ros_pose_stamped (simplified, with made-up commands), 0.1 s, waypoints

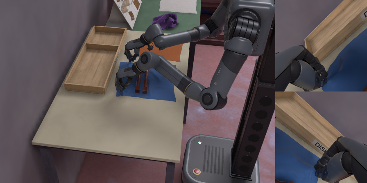R 590 -78 41, 12 -4 -99, 99 2 12, 0, tips 15 40 123, 24 50 125, 6 51 124, -13 52 121. L 574 160 41, 11 7 -99, -99 0 -11, 0, tips 17 -41 123, 24 -53 125, 6 -52 124, -13 -52 121. Base. Camera 227 1426 1120, 16 -75 -65, -98 -21 0
right_pose: {position: {x: 0.5901, y: -0.0781, z: 0.0412}, orientation: {x: 0.700, y: 0.711, z: 0.025, w: 0.058}}
right_gripper: {position: 0.0000}
right_thumb: {thumb_x: 0.0152, thumb_y: 0.0395, thumb_z: 0.1233}
right_index: {index_x: 0.0237, index_y: 0.0501, index_z: 0.1247}
right_middle: {middle_x: 0.0056, middle_y: 0.0514, middle_z: 0.1245}
right_ring: {ring_x: -0.0130, ring_y: 0.0516, ring_z: 0.1213}
left_pose: {position: {x: 0.5736, y: 0.1601, z: 0.0411}, orientation: {x: -0.708, y: 0.703, z: -0.017, w: 0.063}}
left_gripper: {position: 0.0000}
left_thumb: {thumb_x: 0.0167, thumb_y: -0.0413, thumb_z: 0.1231}
left_index: {index_x: 0.0240, index_y: -0.0531, index_z: 0.1246}
left_middle: {middle_x: 0.0056, middle_y: -0.0520, middle_z: 0.1242}
left_ring: {ring_x: -0.0130, ring_y: -0.0518, ring_z: 0.1210}
base: {forward: 0.0000, left: 0.0000, turn_left: 0.000}

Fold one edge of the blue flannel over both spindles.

right_pose: {position: {x: 0.5949, y: -0.0782, z: 0.0413}, orientation: {x: 0.697, y: 0.715, z: 0.016, w: 0.051}}
right_gripper: {position: 0.0359}
right_thumb: {thumb_x: 0.0163, thumb_y: 0.0168, thumb_z: 0.1231}
right_index: {index_x: 0.0259, index_y: 0.0757, index_z: 0.1262}
right_middle: {middle_x: 0.0056, middle_y: 0.0705, middle_z: 0.1241}
right_ring: {ring_x: -0.0152, ring_y: 0.0707, ring_z: 0.1215}
left_pose: {position: {x: 0.5772, y: 0.1540, z: 0.0415}, orientation: {x: -0.704, y: 0.708, z: -0.012, w: 0.054}}
left_gripper: {position: 0.0350}
left_thumb: {thumb_x: 0.0168, thumb_y: -0.0172, thumb_z: 0.1233}
left_index: {index_x: 0.0261, index_y: -0.0713, index_z: 0.1248}
left_middle: {middle_x: 0.0056, middle_y: -0.0750, middle_z: 0.1244}
left_ring: {ring_x: -0.0152, ring_y: -0.0719, ring_z: 0.1212}
